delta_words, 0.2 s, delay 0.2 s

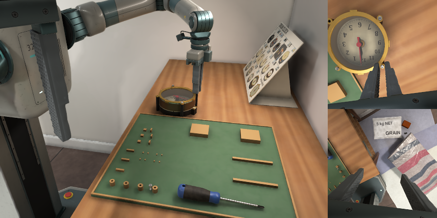R -156 161 216, 0 100 0, -74 0 -67, 92. L 129 428 944, 0 100 0, 48 0 88, 13. Base. Camera 508, 0 48 88, 100 0 0

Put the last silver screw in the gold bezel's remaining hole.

R right 0 L left 10 up 31 near 26 ccw 14 tipright 1 B500500500
